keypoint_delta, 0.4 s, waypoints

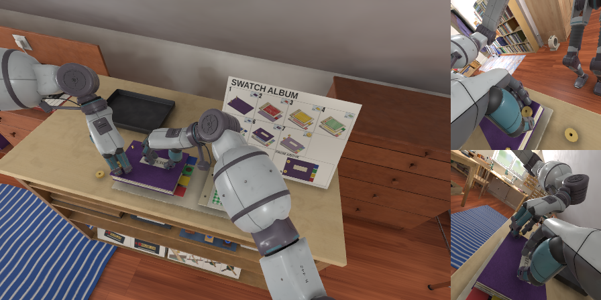R -161 573 415, -28 96 7, -93 -29 22, 26, tips 21 35 153, 30 81 155, 6 82 154. L -289 580 406, 1 100 1, -65 0 76, 28, tips 22 -34 153, 33 -82 154, 9 -82 154. Base. Camera 672, 6 77 64, 100 -7 0

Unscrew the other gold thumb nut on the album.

R500504500504502499496499501t499496500i500500500m500500500 L502502502526500493468500502t499494501i500509500m501508500 B500500500
